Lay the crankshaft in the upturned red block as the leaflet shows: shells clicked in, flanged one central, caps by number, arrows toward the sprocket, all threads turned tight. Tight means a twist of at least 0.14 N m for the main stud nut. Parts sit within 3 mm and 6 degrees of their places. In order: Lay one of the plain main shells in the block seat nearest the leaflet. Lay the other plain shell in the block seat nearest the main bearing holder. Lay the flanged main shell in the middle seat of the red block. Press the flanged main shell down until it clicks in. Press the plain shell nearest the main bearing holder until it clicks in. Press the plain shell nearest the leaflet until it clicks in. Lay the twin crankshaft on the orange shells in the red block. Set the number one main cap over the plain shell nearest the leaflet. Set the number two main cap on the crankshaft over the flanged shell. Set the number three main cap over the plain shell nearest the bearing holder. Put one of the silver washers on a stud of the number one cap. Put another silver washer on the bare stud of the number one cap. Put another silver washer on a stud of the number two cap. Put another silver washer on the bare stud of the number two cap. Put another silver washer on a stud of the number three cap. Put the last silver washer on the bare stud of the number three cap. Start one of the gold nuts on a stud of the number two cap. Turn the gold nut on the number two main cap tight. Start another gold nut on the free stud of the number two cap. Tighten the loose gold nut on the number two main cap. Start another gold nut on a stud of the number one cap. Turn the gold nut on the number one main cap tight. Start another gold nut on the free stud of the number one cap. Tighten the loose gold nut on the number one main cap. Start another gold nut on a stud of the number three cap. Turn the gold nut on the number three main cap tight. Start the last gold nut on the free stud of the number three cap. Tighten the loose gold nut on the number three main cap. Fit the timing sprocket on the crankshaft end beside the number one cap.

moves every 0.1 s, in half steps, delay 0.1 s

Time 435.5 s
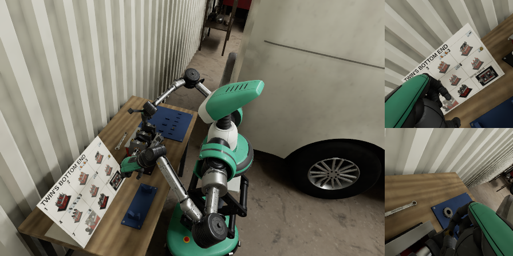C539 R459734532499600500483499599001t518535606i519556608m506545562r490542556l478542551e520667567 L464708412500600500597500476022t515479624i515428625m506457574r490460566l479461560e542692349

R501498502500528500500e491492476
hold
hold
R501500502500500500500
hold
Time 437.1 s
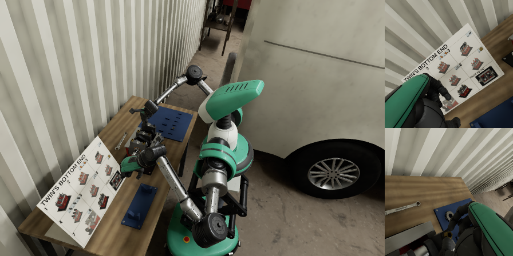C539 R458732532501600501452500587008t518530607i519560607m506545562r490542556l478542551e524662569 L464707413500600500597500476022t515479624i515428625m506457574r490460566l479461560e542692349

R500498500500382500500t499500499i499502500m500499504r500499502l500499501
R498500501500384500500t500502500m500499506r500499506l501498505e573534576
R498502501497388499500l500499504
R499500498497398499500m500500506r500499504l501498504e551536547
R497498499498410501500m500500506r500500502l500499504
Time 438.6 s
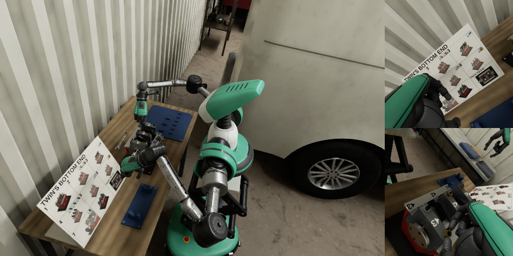C539 R458732532498600500513501401008t518531606i518563608m506544574r490540566l478539559e529685584 L464707413499600500597500476022t515479624i515428625m506457574r490460566l479461560e542692349

R503508496501382497500e427502406
R503504496502390499500e441498413
R503502496504432498500
R502498499504476498500
hold
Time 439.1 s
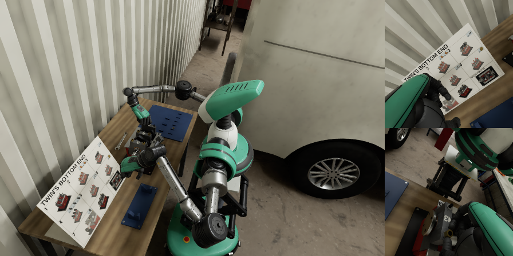C539 R458734531499600499589500455008t518531606i518563608m506544574r490540566l478539559e513686564 L464708412500600500597500476022t515479624i515428625m506457574r490460566l479461560e542692349

hold
R501500502t500503500i500498500
R500500500502504499500t500505500i500495500
R500500500501508497500
R500500500499518498500t500502500i501495500
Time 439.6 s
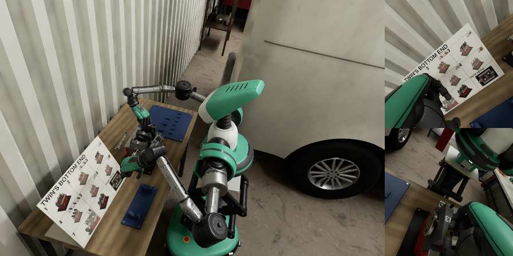C539 R458734531500600500589500454005t518533606i518561608m506544574r490540566l478539559e512686563 L464708413500600500597500476022t515479624i515428625m506457574r490460566l479461560e542692349

R501500502500546500500t500498500i500499500
R501500502501578502500t500504497i501495497m500500499r500500499l501501499e539498563
R499500503499600503500t501511493i502489493m500500497r500500497l501501498
R499500503499612503500t502517491i503486491l501501497e573498589
R499498503498618501500t503515492m500500497r500500497
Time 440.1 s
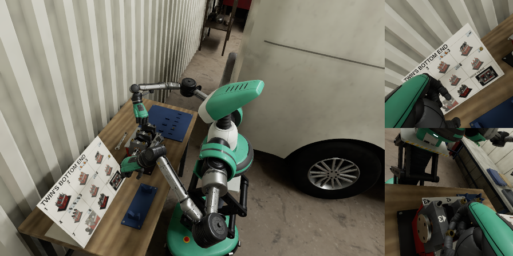C539 R458734531500600501553501415001t517534605i519558607m506544573r490541565l479539558e520687575 L464708413500600500597500476022t515479624i515428625m506457574r490460566l479461560e542692349

R500496504498618501500t503515493i503486493m500500497r499500497l500500498e588484574
R500496504499616503500m500500497l500500498
R500496504500614504500i503485492m500500497r500500497l500500498e575460542
R502498504497602504500m500500497l500501498
R502498504497588504500t501515491m500500497r500501497l500501498e540456510
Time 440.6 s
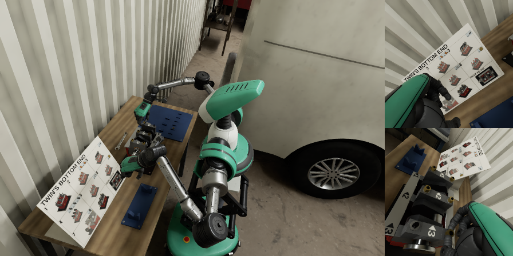C539 R458734532500600501441501419000t518536606i518557607m507544568r490540560l479540554e541681592 L464707412500600500597500476022t515479624i515428625m506457574r490460566l479461560e542692349

R502498504499582503500
R502498504501580502500m500500497r500501498l500501498
R501498502501580502500e492492493
R501498502500584500500e478506491
R501498502500596500500m500501499r499501499
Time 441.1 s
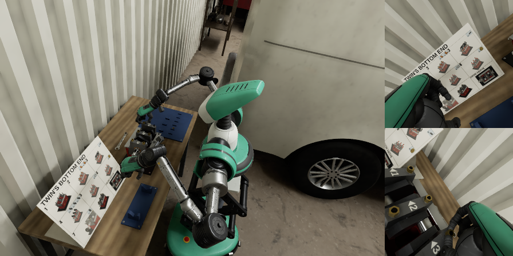C539 R458734532499600501401500483000t518536606i519557607m507544563r490542557l478542552e546673593 L464708412500600500597500476022t515479624i515428625m506457574r490460566l479461560e542692349

R503498501500608500500
R503498501501614502500e430464436
R503498501501618502500
R503498501502618499500e423482417
R503498501502618499500
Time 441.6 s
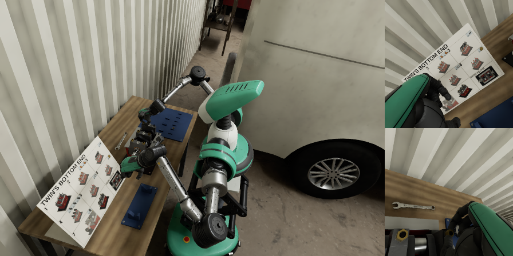C539 R458734532499600500435499576001t518535606i519557607m507545563r490542556l478542551e531668580 L464708412500600500597500476022t515479624i515428625m506457574r490460566l479461560e542692350

R503498501500618500500e440500420
R503498501500610500500e455492424
R503496501499568498500e475488448
R501496502499524498500
hold
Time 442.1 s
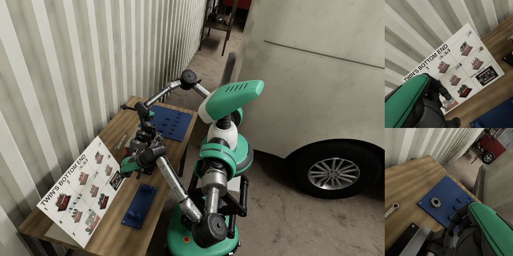C539 R459734531500600501515499599001t517535606i519557608m507545563r490542556l478542551e517666560 L463708412500600500597500476022t515479624i515428625m506457574r490460566l479461560e542692349

hold
Rt502512494i502489493
R501498502498496501500t501504498i501496498
R501496502498490501500t500499500i500501500
R501496502500482500500t500499500
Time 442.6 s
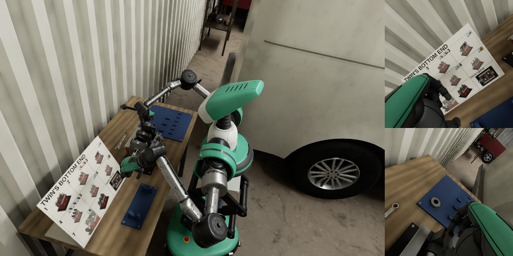C539 R459734531500600501514499599001t517534606i519557608m507545563r490542556l478542551e517666560 L464708412500600500597500476022t515479624i515428625m506457574r490460566l479461560e542692349

R501496502499458498500t500498499i500502499
R500496504499430498500t500498499i500502499e533484542
R500492504498406501500t500496500i500503499
R501492502498390501500t499497500e563488572
R501496502500384500500i500502500e570500578
